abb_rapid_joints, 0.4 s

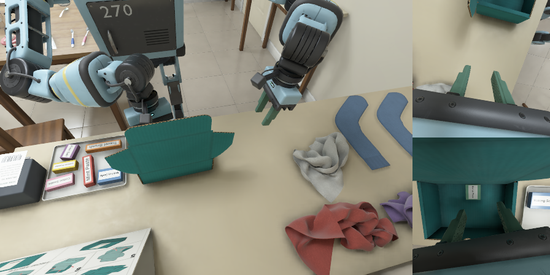R joints 76 11 -67 94 44 -97 56, 496 5 126, 26 6 -96, 24 -97 0, 58. L joints 96 53 -77 91 91 -88 -54, 518 306 193, -2 -17 -99, -100 1 2, 40. Torso joints 468. Base. Camera 869 43 627, -57 16 -80, 24 97 2
T_ROB_R: MoveAbsJ [75.7,10.7,-67.2,94.2,44.4,-97.3,56.0], vmax, fine, tool0;
T_ROB_R: g_MoveTo 57.9;
T_ROB_L: MoveAbsJ [95.7,53.2,-76.8,91.1,91.1,-88.2,-53.6], vmax, fine, tool0;
T_ROB_L: g_MoveTo 40.1;
Set_torso [468.4];
Set_base [0.0,0.0,0.0];

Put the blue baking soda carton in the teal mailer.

T_ROB_R: MoveAbsJ [75.0,23.8,-66.1,103.9,53.8,-91.3,30.8], vmax, fine, tool0;
